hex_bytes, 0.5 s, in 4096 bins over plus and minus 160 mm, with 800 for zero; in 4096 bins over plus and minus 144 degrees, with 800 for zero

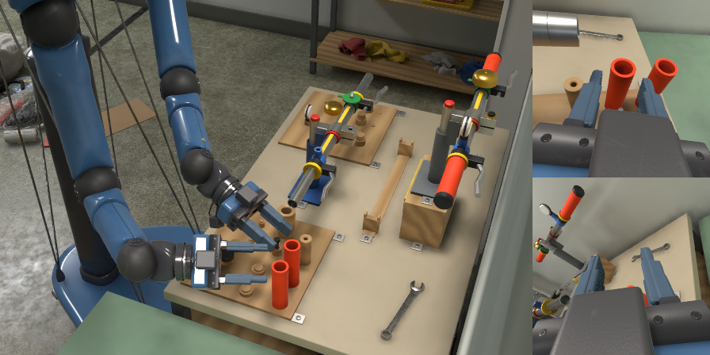R -20 917 862, 100 3 -2, -3 60 -80, 46. L 12 979 993, 74 35 -58, -62 0 -79, 45. Base. Camera 1088, -1 64 77, 100 1 0

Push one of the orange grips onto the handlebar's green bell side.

80080080080080080083880380092C7F9800802866800800800
